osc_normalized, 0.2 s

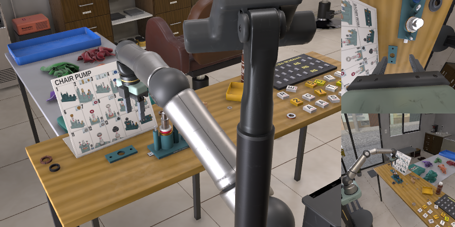R 690 9 169, 0 0 -100, -98 -22 0, 62. Base. Camera -423 479 861, 76 -41 -51, -51 -86 -6

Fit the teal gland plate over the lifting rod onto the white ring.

[0.072, 0.187, -0.213, -0.002, 0.005, -0.152, -0.13, 0.000, 0.000, 0.000]
